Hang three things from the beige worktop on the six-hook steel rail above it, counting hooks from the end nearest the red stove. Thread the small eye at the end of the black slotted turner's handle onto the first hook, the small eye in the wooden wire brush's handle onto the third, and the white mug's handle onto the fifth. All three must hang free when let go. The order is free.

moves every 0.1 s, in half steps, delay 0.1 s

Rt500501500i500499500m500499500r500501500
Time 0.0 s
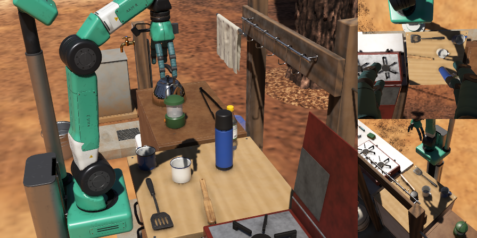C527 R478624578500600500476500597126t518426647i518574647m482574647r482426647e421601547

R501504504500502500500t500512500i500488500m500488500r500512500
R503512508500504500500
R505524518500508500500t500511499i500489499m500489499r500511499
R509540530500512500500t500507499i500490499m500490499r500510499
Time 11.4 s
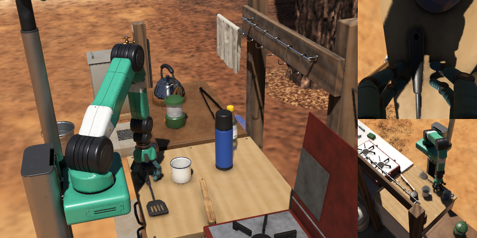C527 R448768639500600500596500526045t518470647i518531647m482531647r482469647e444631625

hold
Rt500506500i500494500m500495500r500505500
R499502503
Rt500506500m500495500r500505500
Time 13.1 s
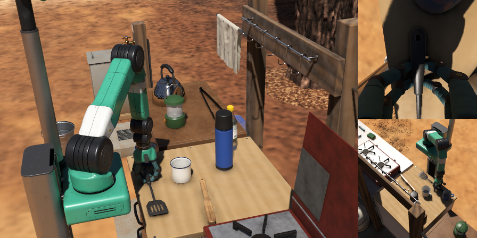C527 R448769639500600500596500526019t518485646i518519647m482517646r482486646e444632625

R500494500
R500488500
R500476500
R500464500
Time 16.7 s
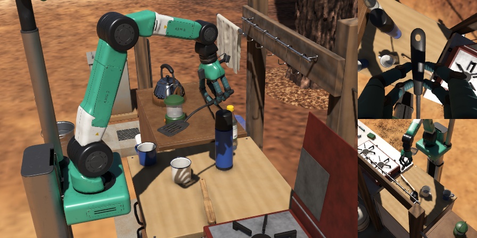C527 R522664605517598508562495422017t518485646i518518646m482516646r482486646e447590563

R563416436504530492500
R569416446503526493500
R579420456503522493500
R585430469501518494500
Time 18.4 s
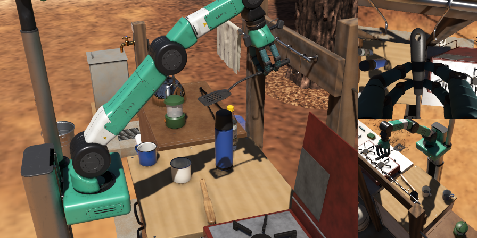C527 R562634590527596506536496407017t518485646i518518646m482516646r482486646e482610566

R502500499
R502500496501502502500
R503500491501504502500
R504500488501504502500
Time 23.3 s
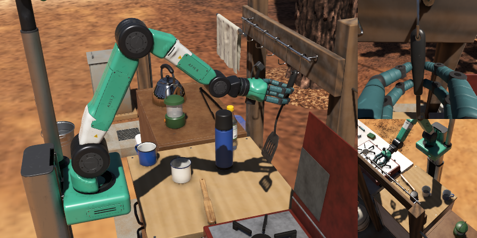C527 R578655587594525524526497403017t518485646i518518646m482516646r482486646e460594556

R521506505509500470500
R521506505508500473500
R516504506507500478500
R512502504504500485500
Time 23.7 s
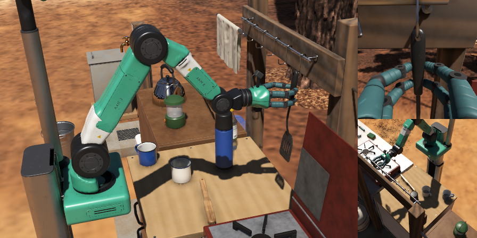C527 R582656588597503525525498403017t518485646i518518646m482516646r482486646e470600559

R508500502502500489500
hold
hold
hold
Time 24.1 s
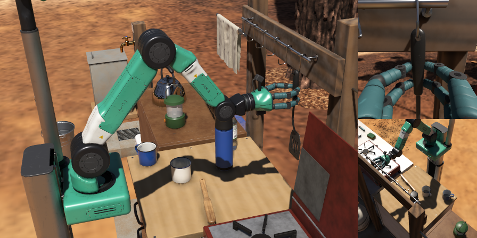C527 R584656589597495525525498403017t518485646i518518646m482516646r482486646e474603560

Rt500518492i500473488m500474488r500526486
Rt500506498i500490497m500491497r500510496
Rt500499500i500501500m500501500r500499500
Rt500497500i500503500m500503500r500497500
Rt500495500i500505500m500504500r500495500
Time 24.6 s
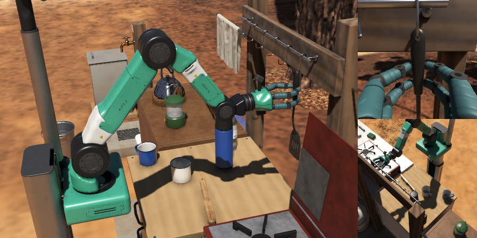C527 R584656589597495525525498403021t518483646i518520647m482518646r482485646e474603560

Rt500485500i500514500m500514500r500484500
Ri500511500
Rt500491500i500506499m500509500r500489500
Rt500498500r500496500
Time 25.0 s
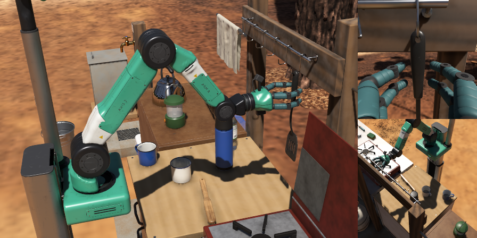C527 R584656589597495525525498403046t518470646i518531647m482530647r482471646e474603560

Ri500499500
hold
hold
hold
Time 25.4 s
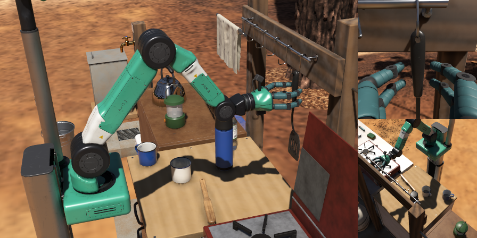C527 R584656589597495525525498403046t518469646i518531647m482531647r482469646e474603560

hold
R498502501
R492506498
R485514496
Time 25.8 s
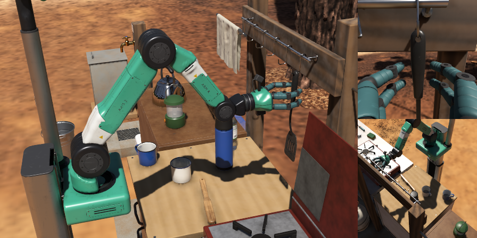C527 R584656589597495525525498403046t518469646i518531647m482531647r482469646e474603560

R470526491
R453542488495502503500
R434560484481504511500
R423572482465506519500
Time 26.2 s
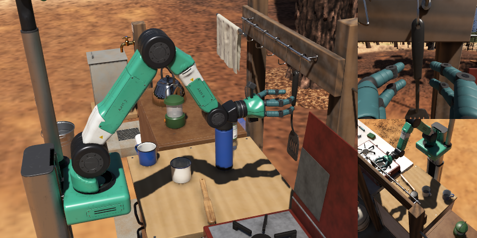C527 R576663587597497524524495403046t518469646i518531647m482531647r482469646e474603560

R416582482446504531500
R415586485434500542500
R413586489432492549500
R412588495434486549500
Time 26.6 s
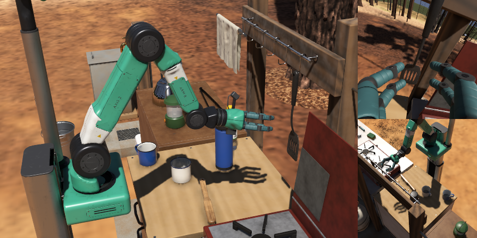C527 R558682583594529517528463411046t518469646i518531647m482531647r482469646e466598561

R413590501442478549500
R416594508448472552500
R424598516457466554500
R431600523463462552500
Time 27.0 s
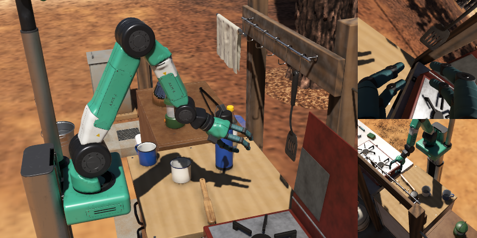C527 R539702583574566512558447438046t518469646i518531647m482531647r482469646e459594562

R438606530470460552500
R445602537476460550500
R461572529486470536500
R476540518495480521500
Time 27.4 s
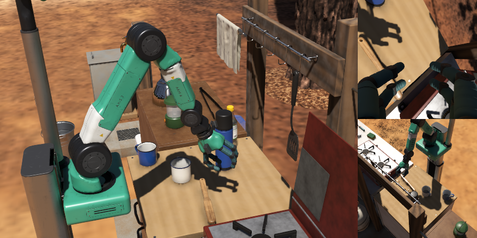C527 R526724590542590512588463469046t518469646i518531647m482531647r482469646e467600567

R483524511499486513500
R485520510498490511500
R486520512498490511500
R487522513498488511500
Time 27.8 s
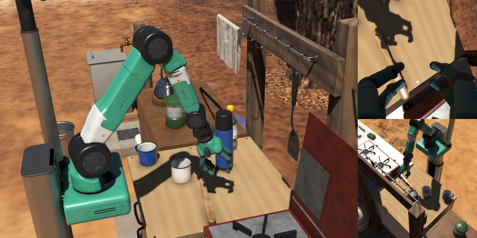C527 R522730592532594514593471478046t518469646i518531647m482531647r482469646e471603570

R487522513500488510500
R486522512501490512500
R473534521501482519500
R454554539504466531500
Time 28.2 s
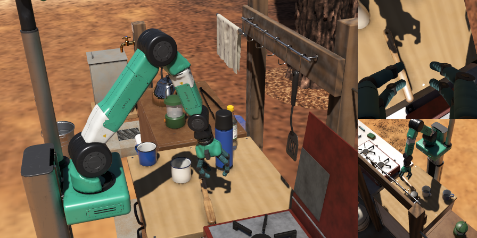C527 R518735595522596515597480487046t518469646i518531647m482531647r482469646e474606572

R450568544505464533500
R465566534506474523500
R479554519505486514500
R490538507503494505500
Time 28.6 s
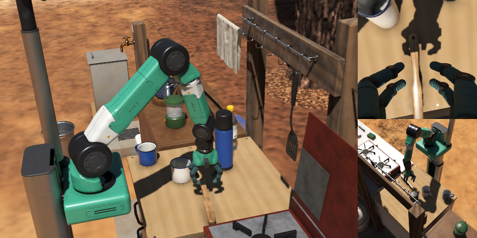C527 R509749603499598520600499508046t518469646i518531647m482531647r482469646e483616577

R497522499
R501508497500500500500
hold
hold
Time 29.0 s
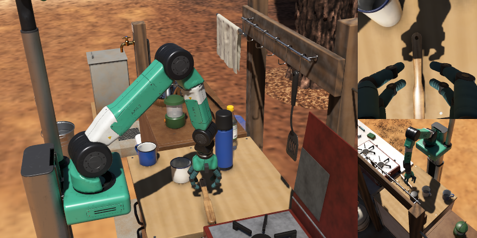C527 R508753603498598521600500509046t518469646i518531647m482531647r482469646e486620579

hold
hold
hold
hold
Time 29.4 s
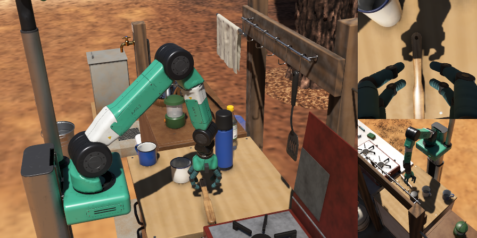C527 R508752603498598521600500509046t518469646i518531647m482531647r482469646e486620579

R498506501
R499514503
R501524504500498500500
R502532506
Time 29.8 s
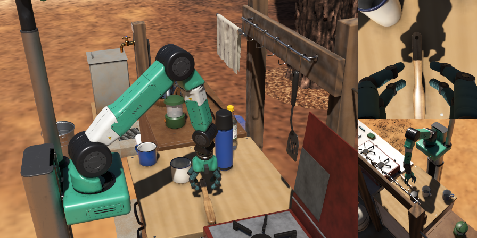C527 R508754603498598521600500509046t518469646i518531647m482531647r482469646e487621579

R501534504
R501530502
R500522500
R501514502
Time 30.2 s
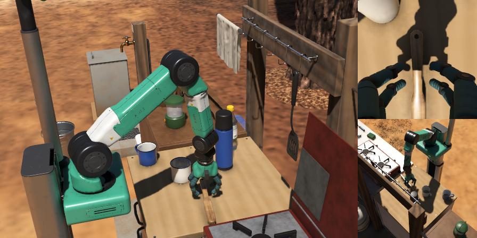C527 R508761604498598521599500510046t518469646i518531647m482531647r482469646e490627581

R500508500
hold
R500500500
hold
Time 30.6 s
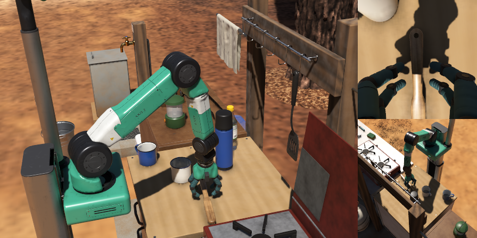C527 R508763604498598521599500510046t518469646i518531647m482531647r482469646e491628582

Rt500505500i500495500m500495500r500504500
hold
Rt500505500i500495500m500495500r500504500
Rt500505500i500495500m500495500r500504500
Rt500505500i500495500m500495500r500504500
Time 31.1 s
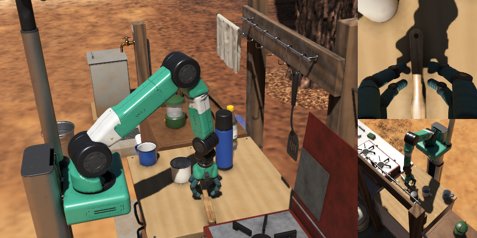C527 R508763604498598521599500510036t518474646i518526647m482526647r482473646e491628582

Rt500505500i500495500m500495500r500504500
Rt500505500i500495500m500495500r500504500
Rt500504500i500495500m500495500r500504500
Rt500505500i500495500m500495500r500504500
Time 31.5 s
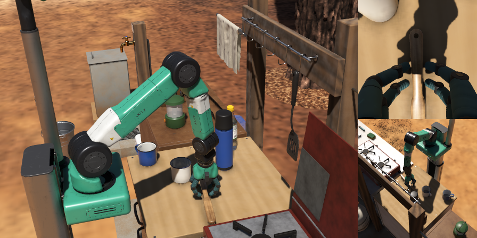C527 R508763604498598521599500510023t518481646i518520647m482520647r482478646e491628582

Rt500504500i500495500m500495500r500504500
Rt500502500i500498500m500495500r500504500
Rt500499500i500500499m500499500r500504501
Rm500501500r500504501
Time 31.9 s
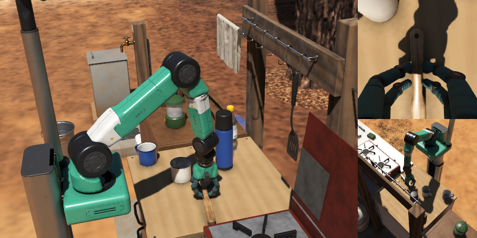C527 R508763604498598521599500510018t518483647i518517647m482516647r482482646e491628582

Rt500502499i500497499m500498499r500501500
Rt500512496i500484494m500484494r500513494
Rt500520491i500471487m500471486r500526486
Rt500525487i500465481m500465480r500533481
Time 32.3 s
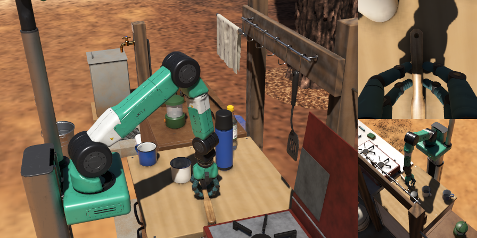C527 R508763604498598521599500510017t518484646i518516646m482516647r482484647e491628582

hold
Rt500519491i500472484m500466480r500534481
Rt500518491
hold
hold
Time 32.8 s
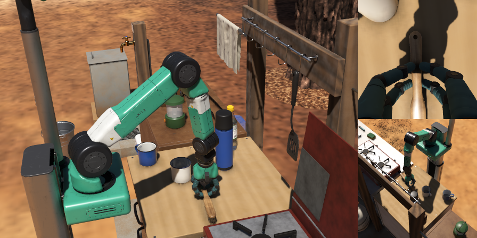C527 R508763604498598521599500510006t519489644i518511645m482514646r482485646e491628582

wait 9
R499494498i500471483m500465479r500534480
R499486498
R500476500
R498466501
R498452501
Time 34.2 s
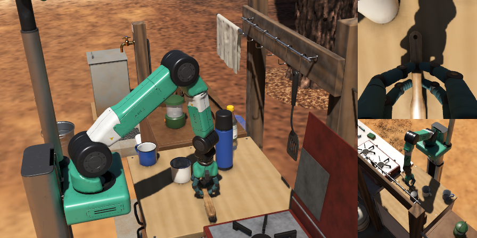C527 R508760604498598521599500510006t519489644i518511645m482514646r482485646e490626581

R499444498
R499448498
R499458498
R500472500
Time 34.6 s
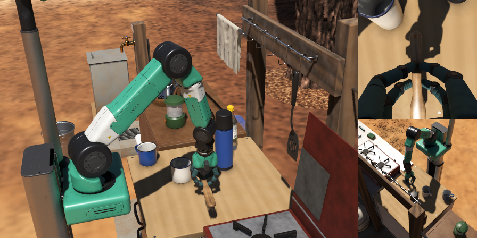C527 R508749604498598521599500510006t519489644i518511645m482513646r482485646e484618578

R500484500
R500492500t500517491
hold
hold
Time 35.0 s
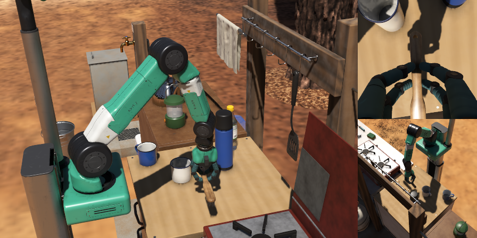C527 R508745604498598521599500510006t519489644i518511645m482513646r482485646e482615577

hold
R500504500
R500506500500498500500
R500512500503498501500
R499518498504500502500
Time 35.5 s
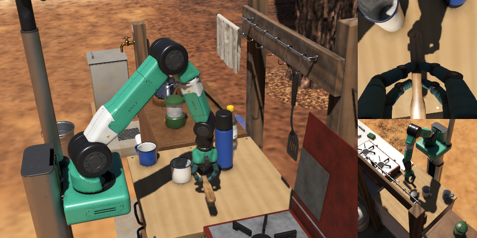C527 R508746604498598521599500511006t519489644i518511645m482513646r482485646e482615577

R501526497506502501500
R502530499506500501500t499517492m500465478
R499534498508500502500
R499536498509500503500
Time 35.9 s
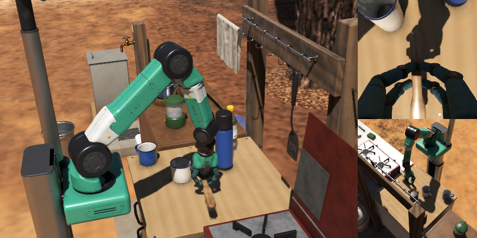C527 R508751604496597525599501511006t519489644i518511645m482513646r482485646e486619577

R499534498508500502500
R500528500507500503500
R499522498506500501500
R501518497
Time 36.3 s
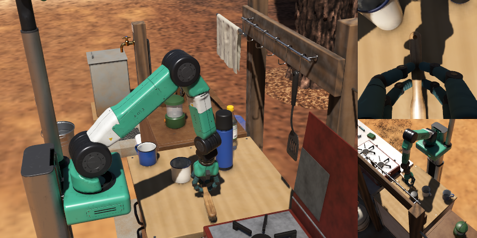C527 R508758604495595531599502511006t518489645i518511645m482513646r482484646e492626576

R502516499503500501500
R500516500504500502500
R500512500
R500506500
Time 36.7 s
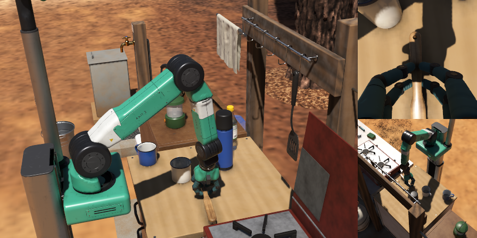C527 R508762604494594534599503511006t518489645i518511645m482513646r482484646e495629576

R500502500500500500500t500517492r500533481
R499502498
hold
hold
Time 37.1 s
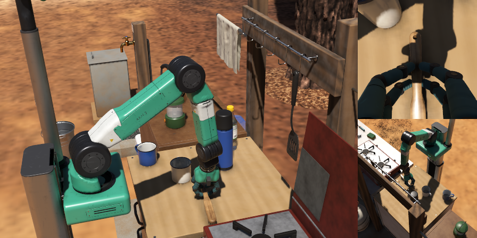C527 R508762604493594535599503511006t519489645i518511645m482513646r482484646e495630576

Rt500513494i500478488m500473485r500525487
Rt500504498i500492497m500490496r500509497
Rt500499500i500501500m500501500r500499500
Rt500497500i500504500m500503500r500498500
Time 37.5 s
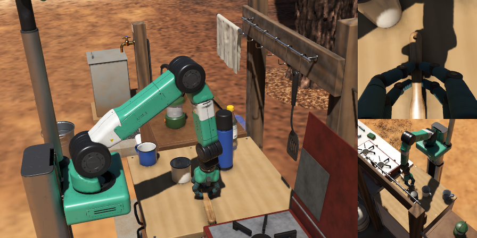C527 R508762604493594534599503511006t519489645i518511645m482514646r482483646e495630576

Rt500494500i500506500m500505500r500496500
Rt500481501i500518501m500517500r500484500
R501500502502500499500t500482501i500517501r500485500
Rt500487501i500513501m500511500r500491500
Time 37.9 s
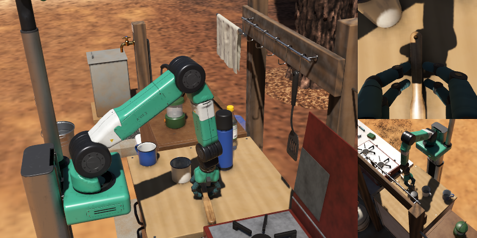C527 R508762604493594535599503511029t519477646i518521646m482524646r482474647e495630576

R500500500t500496501m500504500
hold
hold
Ri500501500
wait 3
R500500500497500499500
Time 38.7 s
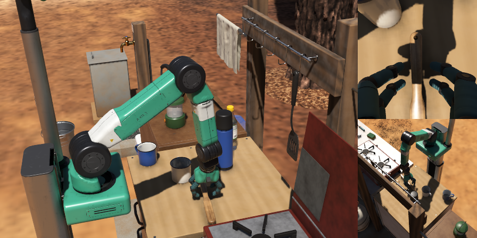C527 R508762604494593535599502511046t519469647i518530646m482531646r482469646e495630576

R498500501493500500500
R499500503486500497500
R498500504481498496500
R497500502478498496500
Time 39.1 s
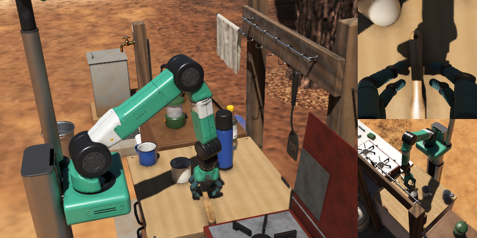C527 R508763604495596528599502511046t519469647i518531646m482531646r482469646e494630578

R498500504478498496500
R499500503481500496500
R499498503485500496500
R500498500491500497500
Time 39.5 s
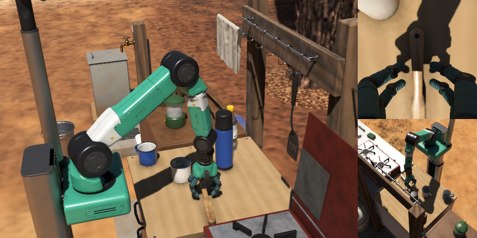C527 R508763604498599514599501512046t519469647i518531646m482531646r482469646e490628584

R500500500494500499500
hold
hold
hold
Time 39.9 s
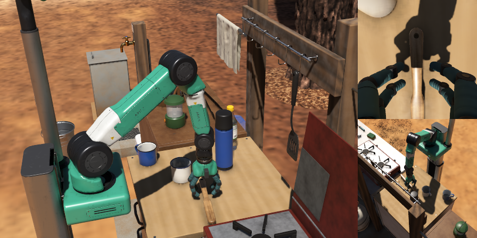C527 R508763605499599510599500512046t519469647i518531646m482531646r482469646e489628586

R499500498500502500500t500505500i500496500m500496500r500505500
hold
R499500498t500505500i500496500m500496500r500505500
Rt500505500i500496500m500496500r500505500
Rt500505500i500496500m500496500r500505500
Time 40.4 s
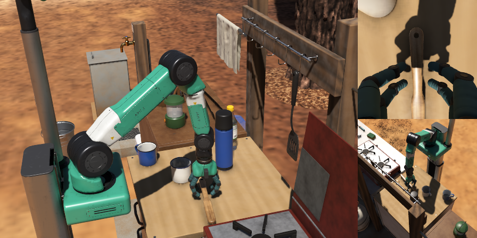C527 R507763604499599510599500511037t519474647i518527646m482527646r482474646e489628586

Rt500505500i500496500m500496500r500505500
Rt500505500i500496500m500496500r500505500
Rt500505500i500496500m500496500r500505500
Rt500505500i500496500m500496500r500505500
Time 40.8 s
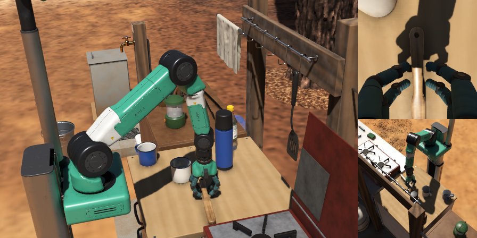C527 R507763604499599510599500511027t519480647i518523646m482523646r482479646e489628586

Rt500505500i500496500m500496500r500505500
Rt500505500i500496501m500496501r500505500
Rt500500499i500501500m500496500r500505500
Rt500500499i500501500m500496500r500505500
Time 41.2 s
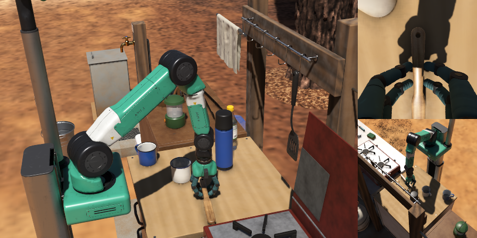C527 R507763604499599510599500511019t519485647i518520647m482519646r482484646e489628586

Rt500507497i500491497m500493497r500507497
Rt500516494i500477491m500480491r500520490
Rt500524489i500466484m500468483r500531482
R500496500t500525487i500465481m500466481r500533480
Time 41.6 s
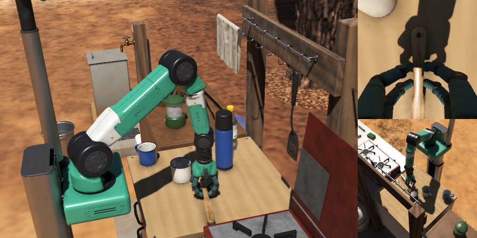C527 R507763604499599510599500511016t519487646i518519646m482517646r482486646e489628586

R500488500r500532481
R500474500
R497464499
R497452499m500467482
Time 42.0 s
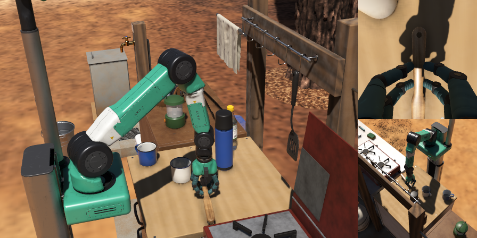C527 R508760604499599511599500511015t519488646i518518646m482516646r482487646e487626585

R499446498
R500448500
R500458500
R500472500
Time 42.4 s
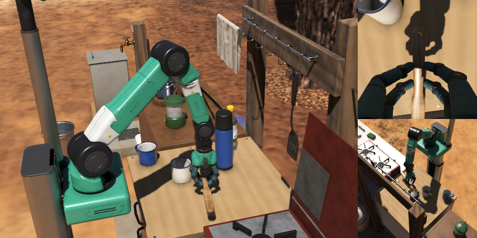C527 R507749604499599511599500511015t519488646i518518646m482516646r482487646e482618582

R500482500
hold
R500498500
hold
